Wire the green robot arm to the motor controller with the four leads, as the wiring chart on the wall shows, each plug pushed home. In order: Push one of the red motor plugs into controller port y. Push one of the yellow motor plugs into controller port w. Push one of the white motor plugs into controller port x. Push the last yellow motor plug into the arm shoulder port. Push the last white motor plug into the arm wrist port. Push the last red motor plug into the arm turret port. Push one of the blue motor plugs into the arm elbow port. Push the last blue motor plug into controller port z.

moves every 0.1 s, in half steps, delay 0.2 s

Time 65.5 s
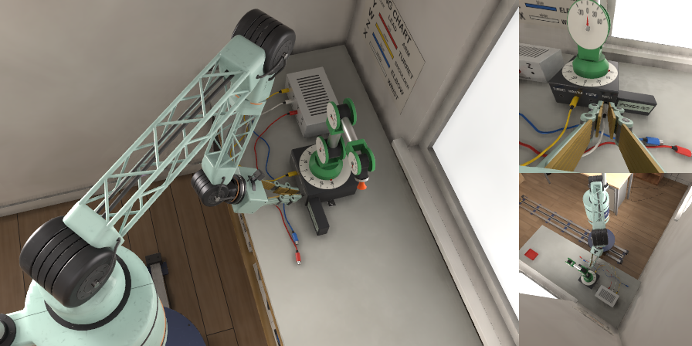C562 R545914453576560524530500405013e513757475

R517500506
R519500505
R515500505
R512500504
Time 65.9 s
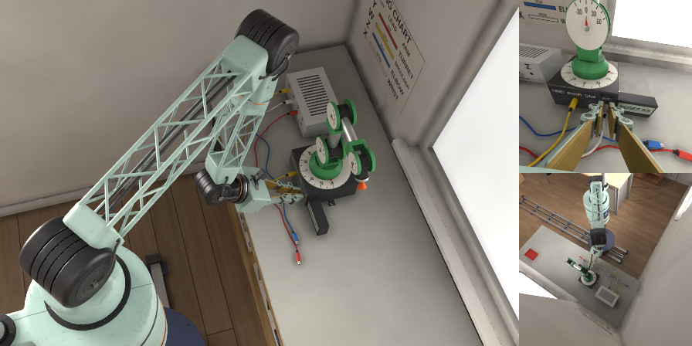C562 R547914454576561524530500405013e515756473

R508500503
R503500501
R500500500
hold
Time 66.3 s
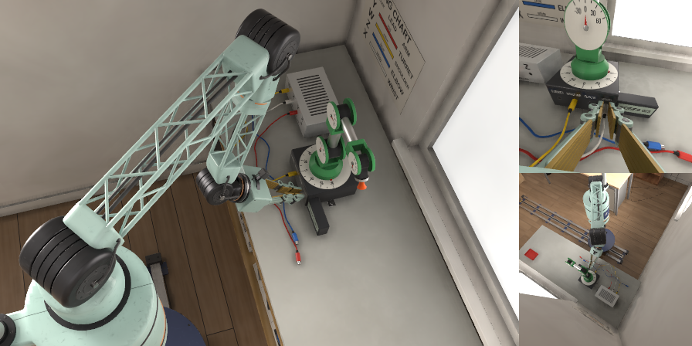C562 R547914454576561524530500405013e515756473

hold
hold
R500498500500500500515
R500498500500500500510
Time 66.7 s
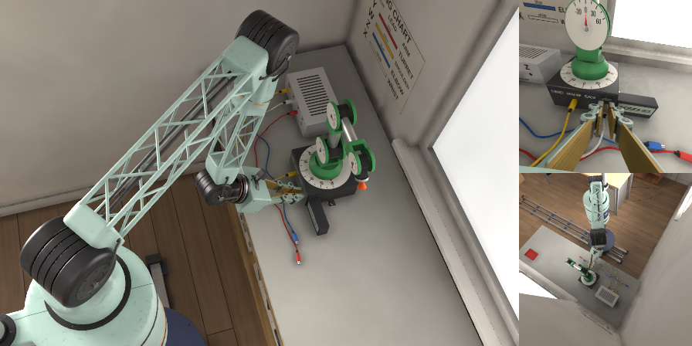C562 R547914454576560524530500405013e515757474

hold
hold
hold
hold
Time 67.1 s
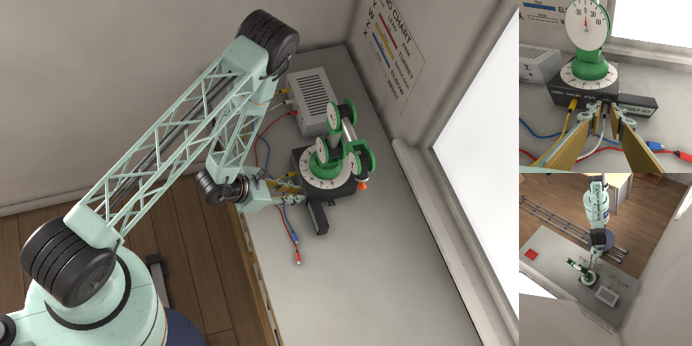C562 R547914454576560524530500405023e515756474

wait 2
R487486494500502500500
R476474488500506500500
R474470482500516500500
R482476477500528500500
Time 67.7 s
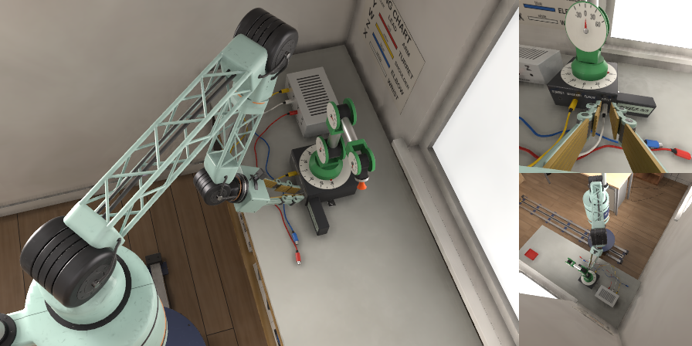C562 R544911452576560523528500404023e512754475

R488484475500536500500
R493490477497538499500
R498494477498540501500
R498496477498540501500
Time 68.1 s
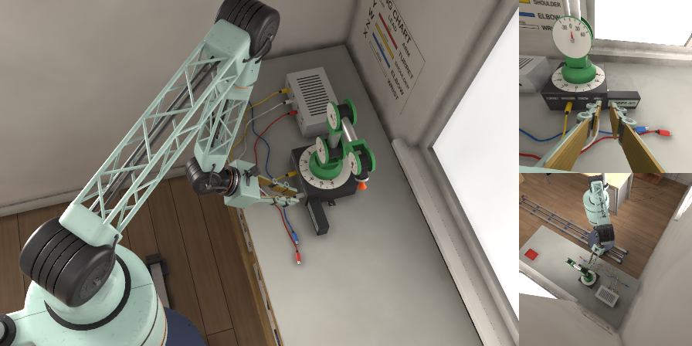C562 R542907447579560506506502400023e500748482

R501496476496540501500
R502498478496540501500
R502500478499542503500
R504502477499540503500
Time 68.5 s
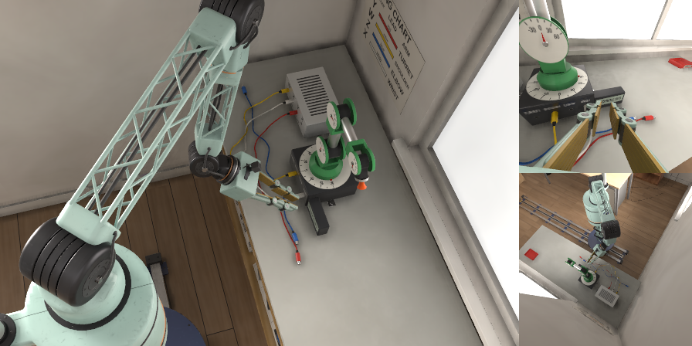C562 R542906442578561484478502402023e493742485

R507502478499540503500
R507500478501538502500
R505500479501538502500
R506502476499538503500
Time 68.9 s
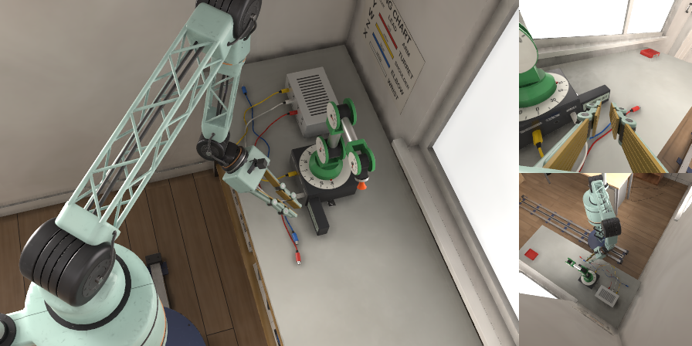C562 R543906437569561463451502413023e493738484

R506502476500538504500
R506502476501538504500
R506502476501538502500
R508502477501538502500
